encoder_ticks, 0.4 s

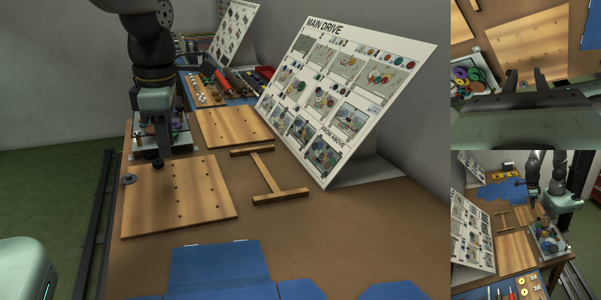R joints -23 11 18 118 -4 52 53, 358 263 96, 0 0 -100, -17 -99 0, 35. Torso joints 396. Base. Camera 365 -201 362, 19 83 -53, 97 -23 -2
1787,2174,2257,3388,1997,2637,2654,35,396,0,0,2048

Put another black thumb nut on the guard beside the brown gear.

1781,2230,2340,3374,1945,2606,2292,35,396,0,0,2048
